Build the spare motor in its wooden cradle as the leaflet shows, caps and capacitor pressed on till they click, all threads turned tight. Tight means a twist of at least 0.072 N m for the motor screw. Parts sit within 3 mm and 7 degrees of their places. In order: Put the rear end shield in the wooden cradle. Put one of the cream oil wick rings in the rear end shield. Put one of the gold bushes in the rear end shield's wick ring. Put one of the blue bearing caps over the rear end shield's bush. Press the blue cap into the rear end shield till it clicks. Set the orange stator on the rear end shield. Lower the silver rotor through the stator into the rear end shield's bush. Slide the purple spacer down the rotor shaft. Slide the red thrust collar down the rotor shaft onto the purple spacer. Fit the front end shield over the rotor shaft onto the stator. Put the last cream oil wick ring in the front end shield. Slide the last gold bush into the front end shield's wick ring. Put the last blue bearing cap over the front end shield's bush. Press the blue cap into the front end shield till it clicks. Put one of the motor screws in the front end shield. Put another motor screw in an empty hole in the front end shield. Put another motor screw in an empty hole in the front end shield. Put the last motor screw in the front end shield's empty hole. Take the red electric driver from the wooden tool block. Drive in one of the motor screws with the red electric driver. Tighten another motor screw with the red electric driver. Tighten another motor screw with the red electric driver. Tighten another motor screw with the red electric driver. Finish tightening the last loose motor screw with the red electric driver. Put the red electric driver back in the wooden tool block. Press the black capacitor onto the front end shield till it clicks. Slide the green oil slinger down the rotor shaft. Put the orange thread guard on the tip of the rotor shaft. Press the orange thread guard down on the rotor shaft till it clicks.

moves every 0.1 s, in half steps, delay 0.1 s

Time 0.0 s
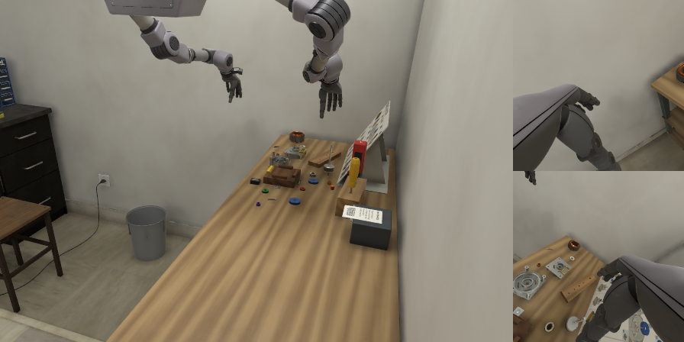C525 R570598609500600500530500595096t515488623i526605624m505606625r484606622l460602603e548510516 L476612713500600500470500405096t515512623i526395624m505394625r484394622l460398603e413544632

hold
E506500
E520500
E543500
E569501
E595501
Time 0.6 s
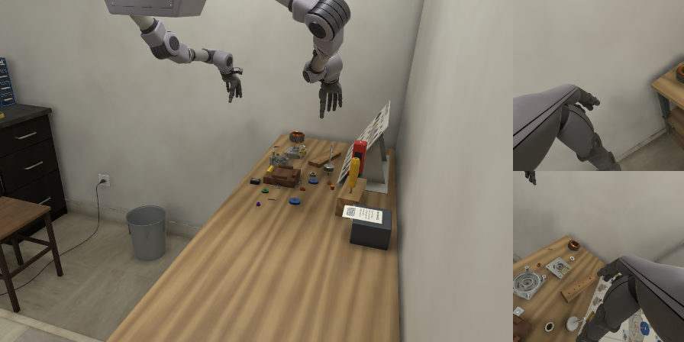C525 R570598609500600500530500595096t515488623i526605624m505606625r484606622l460602603e548510516 L476612713500600500469500405096t515512623i526395624m505394625r484394622l460398603e413544632

E620501
E641501
E660501
E673501
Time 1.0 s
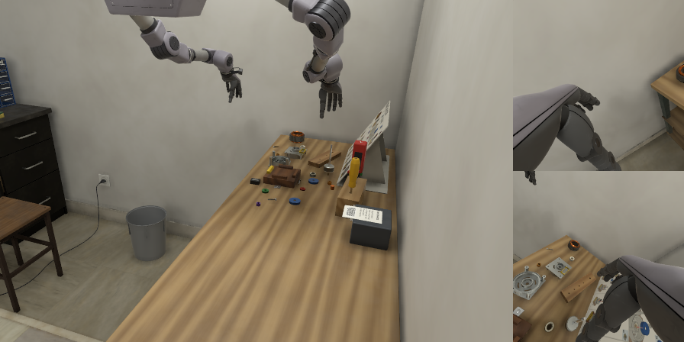C525 R570598609500600500530500595096t515488623i526605624m505606625r484606622l460602603e548510516 L476612713500600500469500405096t515512623i526395624m505394625r484394622l460398603e413544632

E683501
E687501
E687502
E682502
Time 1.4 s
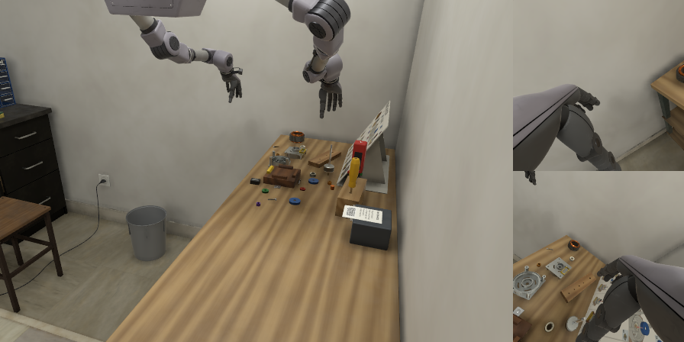C525 R570598609500600500530500595096t515488623i526605624m505606625r484606622l460602603e548510516 L476612713500600500469500405096t515512623i526395624m505394625r484394622l460398603e413544632

E673502
E659501
E640501
E617501
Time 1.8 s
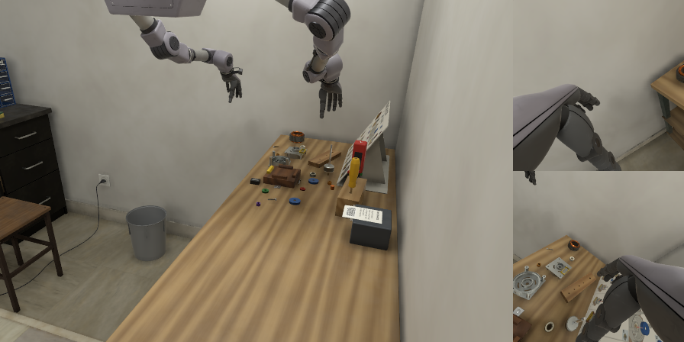C525 R570598609500600500530500595096t515488623i526605624m505606625r484606622l460602603e548510516 L476612713500600500469500405096t515512623i526395624m505394625r484394622l460398603e413544632

E593501
E565500
E538500
hold
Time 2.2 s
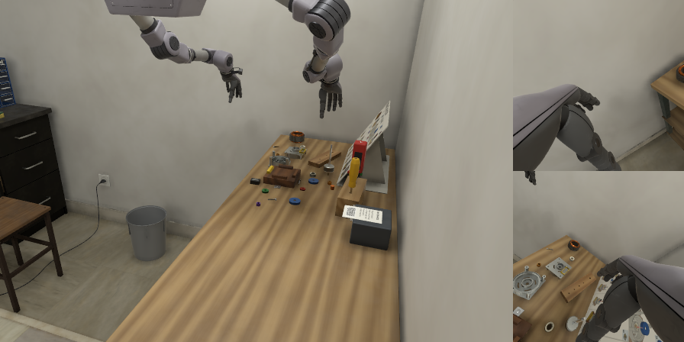C525 R570598609500600500530500595096t515488623i526605624m505606625r484606622l460602603e548510516 L476612713500600500469500405096t515512623i526395624m505394625r484394622l460398603e413544632

hold
hold
hold
hold
hold
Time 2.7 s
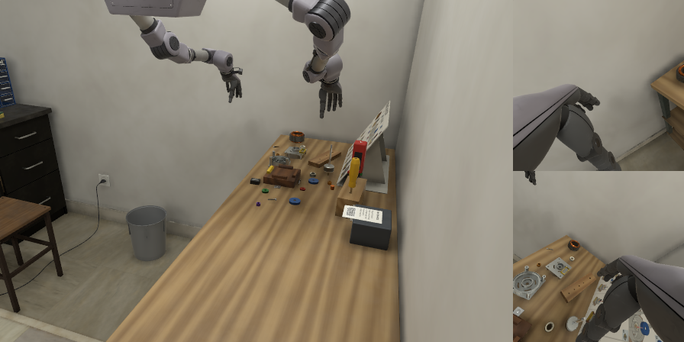C525 R570598609500600500530500595096t515488623i526605624m505606625r484606622l460602603e548510516 L476612713500600500469500405096t515512623i526395624m505394625r484394622l460398603e413544632

R479504500503498500500
R455510500503494500500
R428516499506490500500
R410512504510488499500
R390504511514488498500
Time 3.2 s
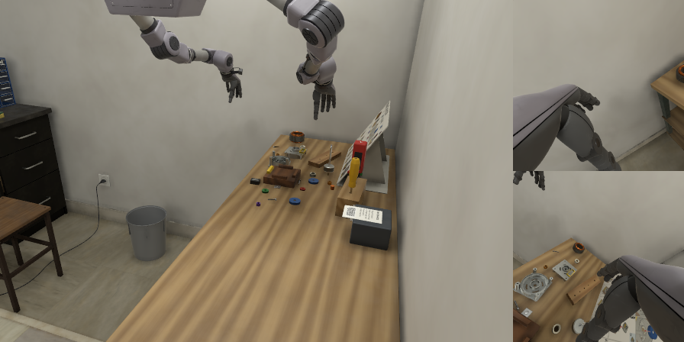C525 R561600609500600502527498596096t515488623i526605624m505606625r484606622l460602603e542516513 L476612713500600500469500405096t515512623i526395624m505394625r484394622l460398603e413544632

R375492518517488496500
R375476527520488493500
R389460531521492490500
R407448530521496487500
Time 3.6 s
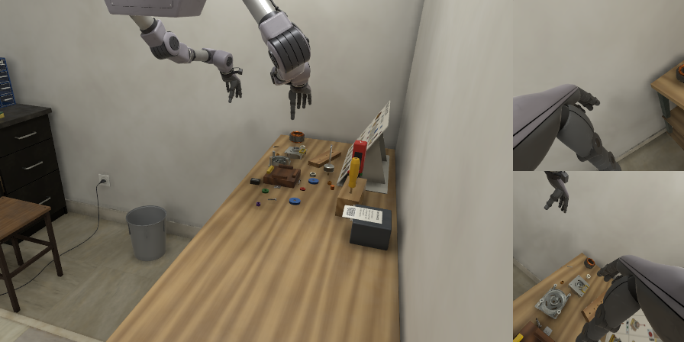C525 R538599613503599514518486597096t515488623i526605624m505606625r484606622l460602603e520533505 L476612713500600500469500405096t515512623i526395624m505394625r484394622l460398603e413544632

R426444528518500487500
R445444522516502488500
R462448517512504489500
R475458511509504492500
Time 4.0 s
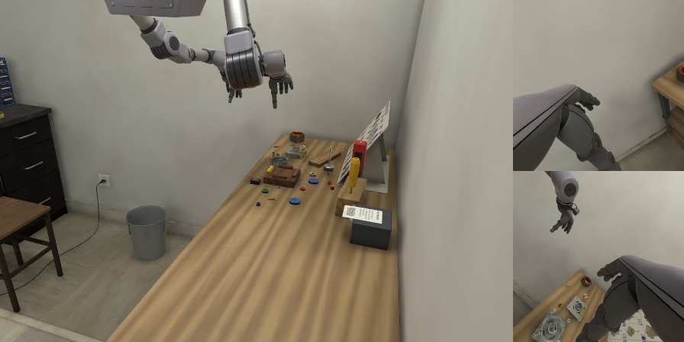C525 R522587619512596527515472595096t515488623i526605624m505606625r484606622l460602603e491545506 L476612713500600500469500405096t515512623i526395624m505394625r484394622l460398603e413544632

R482470507508504493500
R491484502
hold
R503498500
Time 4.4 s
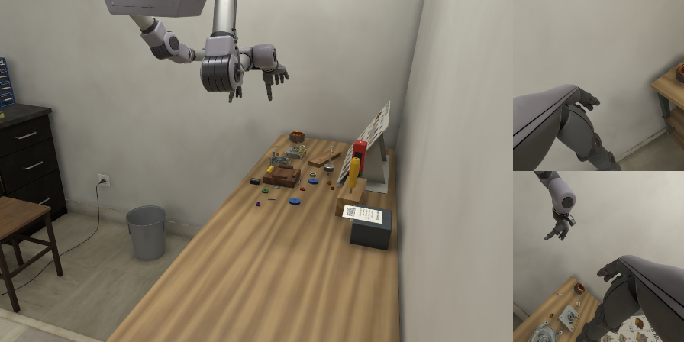C525 R518581621518593531516466593096t515488623i526605624m505606625r484606622l460602603e478547508 L476612713500600500469500405096t515512623i526395624m505394625r484394622l460398603e413544632

hold
hold
hold
L490506504503498500500
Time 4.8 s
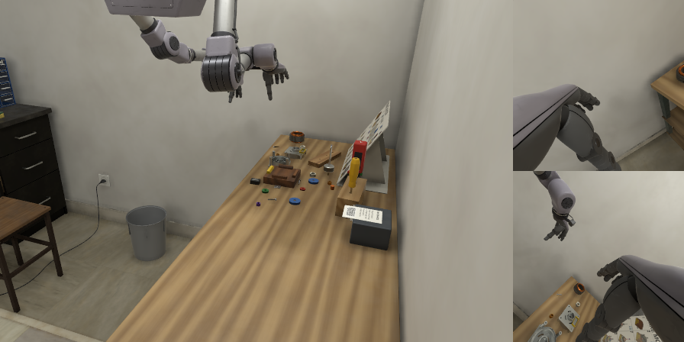C525 R519580621517593531516466593096t515488623i526605624m505606625r484606622l460602603e479547508 L476612713500600500469500405096t515512623i526395624m505394625r484394622l460398603e413544632

L463520516507494502500
L423540527514488504500
L383558539524484506500
L344570543532484506500
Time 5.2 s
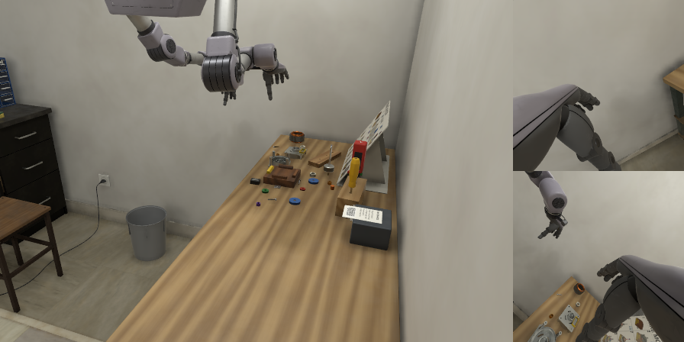C525 R519580621517593531516466593096t515488623i526605624m505606625r484606622l460602603e479547508 L466618718498600507475506403096t515512623i526395624m505394625r484394622l460398603e410546631

L312574540539486508500
L283572528545492512500
R497500500499500498500 L270564507546504513500
L274550484543518513500
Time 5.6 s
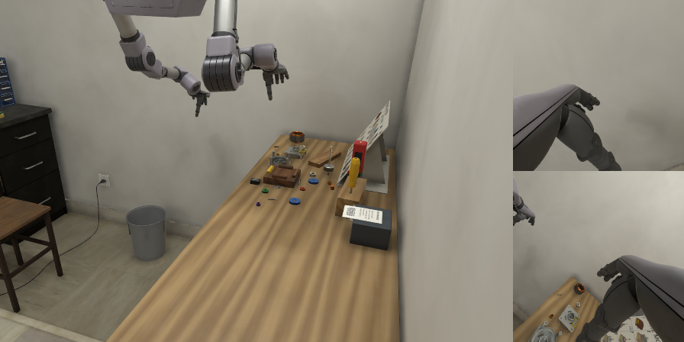C525 R519580621517593531516466593096t515488623i526605624m505606625r484606622l460602603e478547508 L420633726490592537479535409096t515512623i526395624m505394625r484394622l460398603e384558622

L279538459537532512500
R502502499 L292530429526546512500
L318522401511558512500
L333518378495564512500
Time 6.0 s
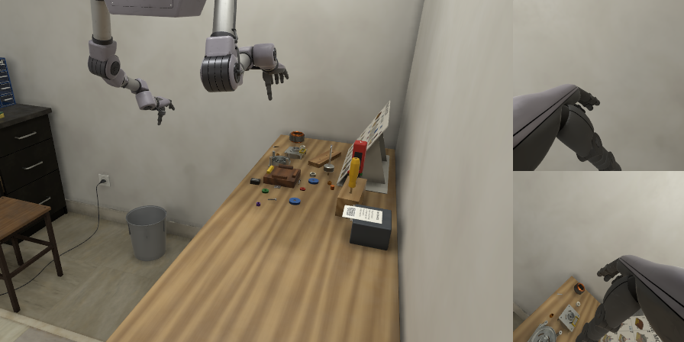C525 R519581621518593531516466593096t515488623i526605624m505606625r484606622l460602603e478547508 L383639716495583556456548424096t515512623i526395624m505394625r484394622l460398603e360560612

L351518357478568514500
L363514349463564516500
L369510346455558518500
L381502357452550518500
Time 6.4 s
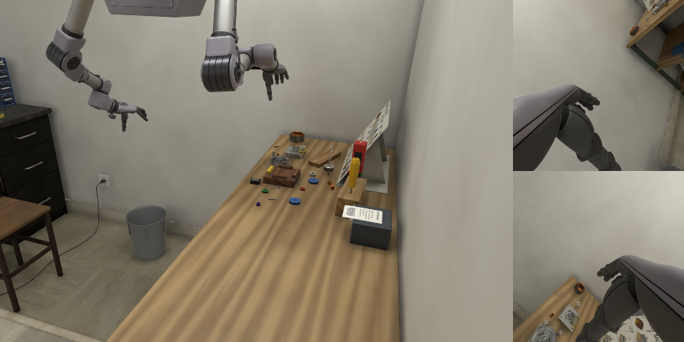C525 R518581621518594531516466593096t515488623i526605624m505606625r484606622l460602603e478547508 L350643682509593535418527449096t515512623i526395624m505394625r484394622l460398603e325548596

L394494372452540518500
L408488394456532517500
L430488420466522513500
L457490450479514510500
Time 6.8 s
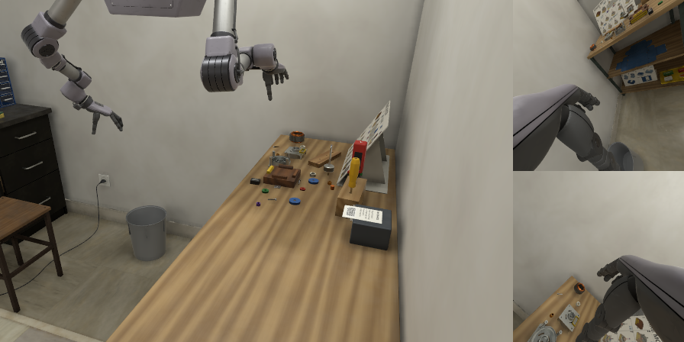C525 R519581621518593531516466593096t515488623i526605624m505606625r484606622l460602603e478547508 L330641658502600505406504466096t515512623i526395624m505394625r484394622l460398603e312537594

L480494477488506505500
hold
hold
hold
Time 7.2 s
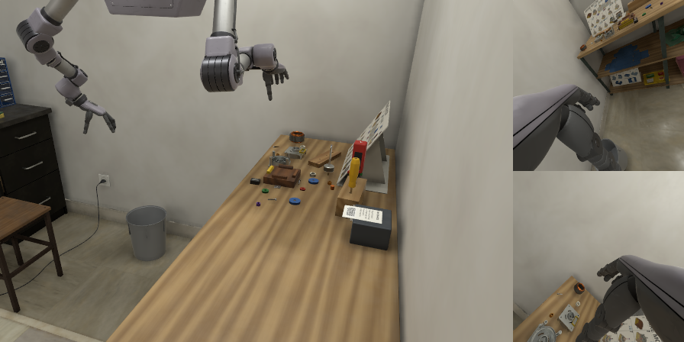C525 R519581621518593531516466593096t515488623i526605624m505606625r484606622l460602603e478547508 L327640655500600500405500469096t515512623i526395624m505394625r484394622l460398603e311536593

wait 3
Lr500502500
Lr502525500l502510504
Lr505555484l508539504
Lr504559458l512561482
Lr502537446l510551455
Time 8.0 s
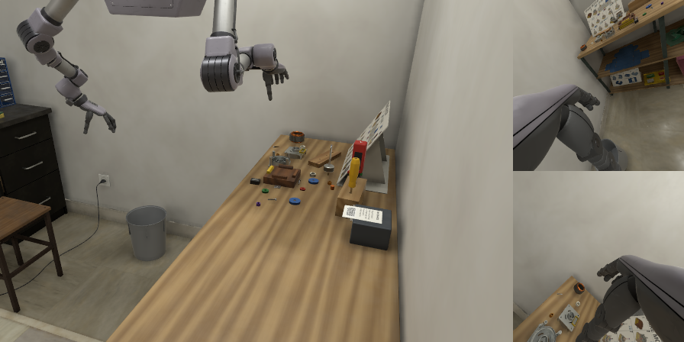C525 R519581621518593531516466593096t515488623i526605624m505606625r484606622l460602603e478547508 L328640655500600500405500469096t515512623i526395624m505394625r486423620l464413608e311536594

Lr500511465l504523457
Lr500501485
Lr500500495l500500493
Ll500500496
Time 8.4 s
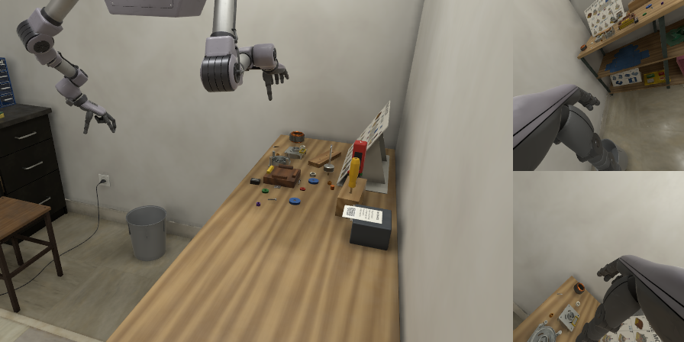C525 R519581621518593531516466593096t515488623i526605624m505606625r484606622l460602603e478547508 L328640655500600500405500469096t515512623i526395624m505394625r489460568l473462563e311536594

B500500497
B500501492
B499502486
B499503480
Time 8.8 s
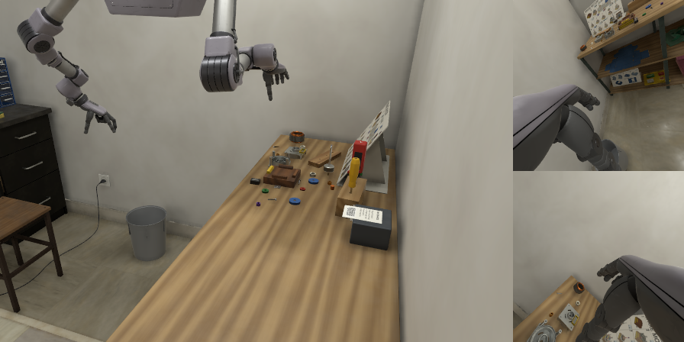C525 R519581620518593531517466593096t515488623i526605624m505606625r484606622l460602603e476547507 L329640657500600500405500470096t515512623i526395624m505394625r489460566l473462560e311536596

B499503474
L500500500 B499504469
B498505464
B498506459
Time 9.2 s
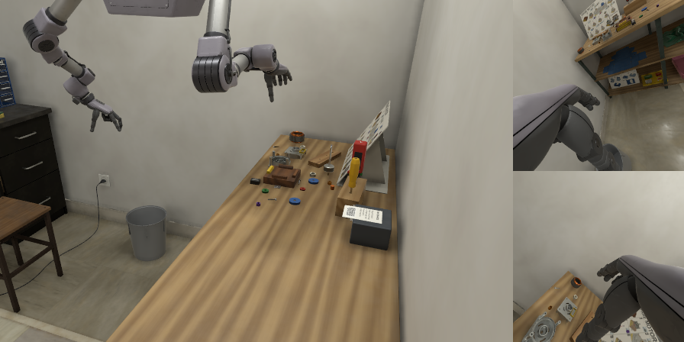C525 R521581614520593529523466591096t515488623i526605624m505606625r484606622l460602603e472547504 L334640663500600500403500476096t515512623i526395624m505394625r489460566l473462560e312536602

B498506453
B498506448
B498507445
B498508440
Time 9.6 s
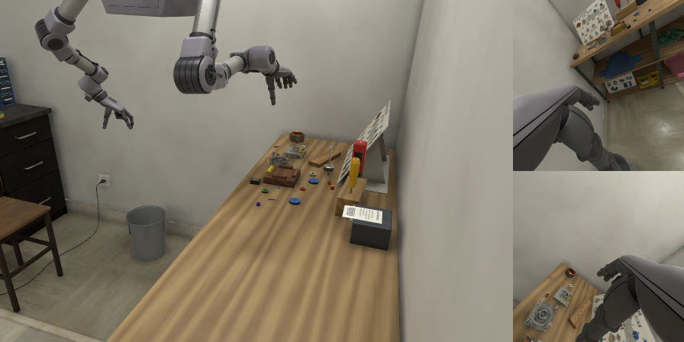C525 R524581599524593526537466587096t515488623i526605624m505606625r484606622l460602603e457547497 L346640675500600500400500491096t515512623i526395624m505394625r489460566l473462560e316536621

R499500502 B498509436
B497509432
B497509428
B497510424
